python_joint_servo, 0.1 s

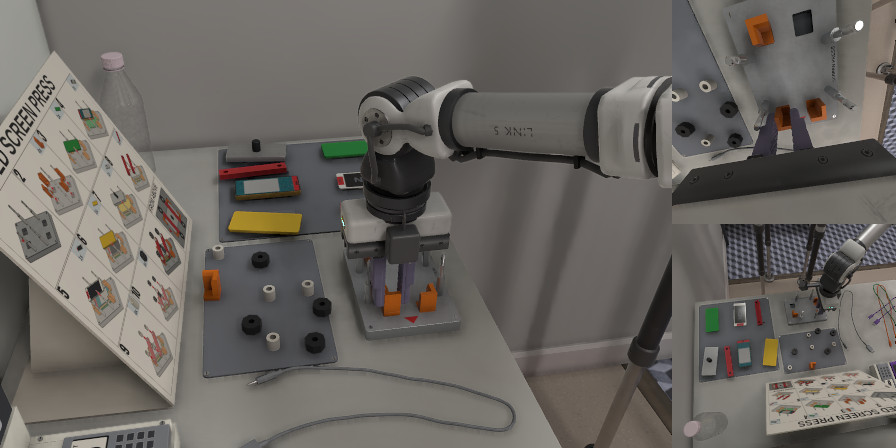R joints -82 95 107 122 95 74 35, 608 155 791, -1 0 -100, -97 -25 1, 18. Torso joints 621. Base. Camera 619 706 1268, 8 -82 -57, -100 -10 0
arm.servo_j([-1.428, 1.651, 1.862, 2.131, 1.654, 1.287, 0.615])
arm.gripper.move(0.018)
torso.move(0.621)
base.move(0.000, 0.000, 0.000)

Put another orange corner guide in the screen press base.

arm.servo_j([-1.428, 1.643, 1.875, 2.131, 1.673, 1.276, 0.610])
arm.gripper.move(0.011)
